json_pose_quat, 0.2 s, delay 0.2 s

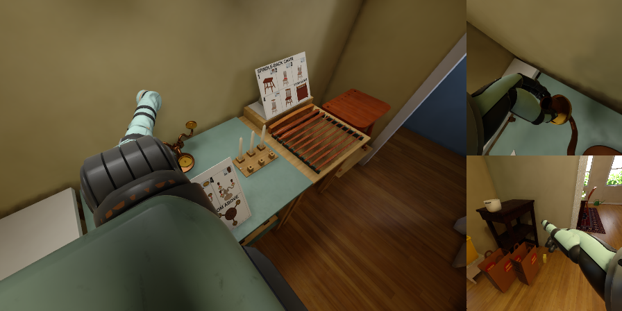R 279 -706 337, 74 6 -67, 8 -100 0, 0, tips 54 81 67, 19 68 88, 4 70 94. L 47 791 203, 1 0 -100, 96 -27 1, 24, tips 13 -21 104, 20 -58 105, 5 -58 105. Base. Head 54 50. Camera 39 63 785, 37 52 -77, 81 -59 0
{"right": {"position": [0.279, -0.706, 0.337], "rotation": [0.017, -0.912, -0.038, -0.408], "gripper": 0.000, "thumb": [0.054, 0.081, 0.067], "index": [0.019, 0.068, 0.088], "middle": [0.004, 0.070, 0.094]}, "left": {"position": [0.047, 0.791, 0.203], "rotation": [0.005, 0.798, 0.603, 0.005], "gripper": 0.024, "thumb": [0.013, -0.021, 0.104], "index": [0.020, -0.058, 0.105], "middle": [0.005, -0.058, 0.105]}, "base": [0.000, 0.000, 0.000], "head": [0.943, 0.873]}

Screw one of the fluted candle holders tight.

{"right": {"position": [0.277, -0.707, 0.337], "rotation": [0.017, -0.912, -0.038, -0.409]}, "left": {"position": [0.045, 0.790, 0.203], "rotation": [0.006, 0.974, 0.227, 0.008], "gripper": 0.010, "thumb": [0.013, -0.030, 0.102], "index": [0.019, -0.054, 0.104], "middle": [0.006, -0.055, 0.104]}, "head": [0.942, 0.873]}
